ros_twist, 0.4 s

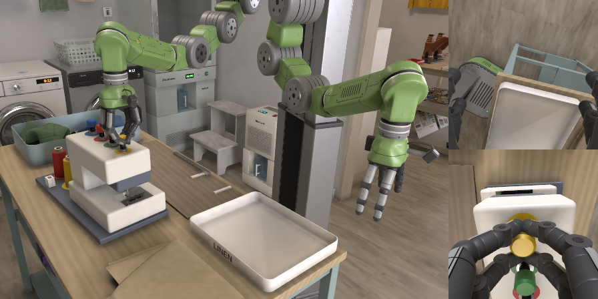R 559 174 1042, 0 0 -100, 92 39 0, 0, tips 19 -6 146, 18 5 146, -18 5 146, -18 -6 145. L 47 587 998, 0 0 -100, 84 55 0, 126, tips 18 74 147, 18 -74 147, -18 -74 147, -18 74 147. Base. Camera 619 1169 1422, -31 -87 -39, -94 33 1

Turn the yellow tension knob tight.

right_twist: {linear: {x: -0.001, y: -0.001, z: 0.000}, angular: {x: -0.01, y: 0.00, z: -0.82}}
right_gripper: {position: 0.000}
right_thumb: {thumb_x: 0.000, thumb_y: 0.000, thumb_z: 0.000}
right_index: {index_x: 0.000, index_y: 0.000, index_z: 0.000}
right_middle: {middle_x: 0.000, middle_y: 0.000, middle_z: 0.000}
right_ring: {ring_x: 0.000, ring_y: 0.000, ring_z: 0.000}
left_twist: {linear: {x: 0.000, y: 0.000, z: 0.000}, angular: {x: 0.00, y: 0.00, z: 0.00}}
left_gripper: {position: 0.126}
left_thumb: {thumb_x: 0.000, thumb_y: 0.000, thumb_z: 0.000}
left_index: {index_x: 0.000, index_y: 0.000, index_z: 0.000}
left_middle: {middle_x: 0.000, middle_y: 0.000, middle_z: 0.000}
left_ring: {ring_x: 0.000, ring_y: 0.000, ring_z: 0.000}
cmd_vel: {linear: {x: 0.000, y: 0.000}, angular: {z: 0.000}}
